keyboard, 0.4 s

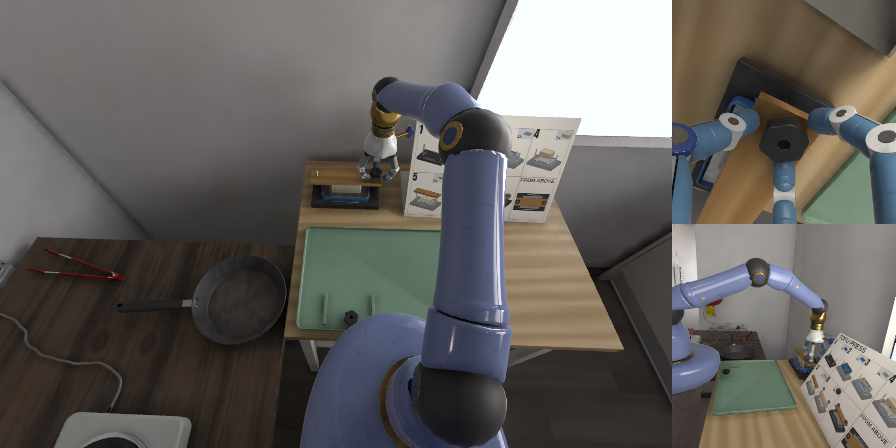R 119 668 640, 0 100 0, -7 0 -100, 42, tips 0 -29 147, 25 14 147, -25 15 146. Base. Camera 773, 0 83 56, 100 0 0

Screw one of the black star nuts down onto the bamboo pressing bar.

> r1 e1 x4 thumb 0 2 0 index -4 -1 0 middle 2 -1 0
